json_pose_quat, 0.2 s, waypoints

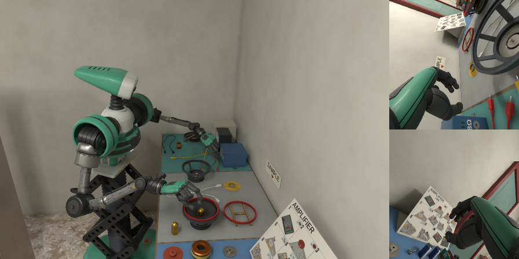R 534 -321 237, 76 -17 -63, 65 7 76, 29, tips 15 25 124, 23 68 125, 6 69 126, -10 40 66, -21 39 59. L 496 322 123, 61 11 -79, -49 83 -26, 29, tips 14 -24 124, 24 -69 125, 6 -69 126, -10 -40 66, -21 -39 59. Base. Camera 731 -1119 886, -23 89 -38, 97 26 2
{"right": {"position": [0.534, -0.321, 0.237], "rotation": [0.361, 0.641, 0.636, 0.232], "gripper": 0.029, "thumb": [0.015, 0.025, 0.124], "index": [0.023, 0.068, 0.125], "middle": [0.006, 0.069, 0.126], "ring": [-0.010, 0.040, 0.066], "little": [-0.021, 0.039, 0.059]}, "left": {"position": [0.496, 0.322, 0.123], "rotation": [0.323, -0.288, 0.900, -0.042], "gripper": 0.029, "thumb": [0.014, -0.024, 0.124], "index": [0.024, -0.069, 0.125], "middle": [0.006, -0.069, 0.126], "ring": [-0.010, -0.040, 0.066], "little": [-0.021, -0.039, 0.059]}, "base": [0.000, 0.000, 0.000]}

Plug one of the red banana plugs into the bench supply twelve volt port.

{"right": {"index": [0.023, 0.069, 0.125], "little": [-0.021, 0.039, 0.060]}, "left": {"position": [0.486, 0.337, 0.104], "rotation": [0.222, -0.369, 0.902, -0.029], "thumb": [0.015, -0.024, 0.124], "index": [0.024, -0.068, 0.125], "middle": [0.006, -0.069, 0.125]}}
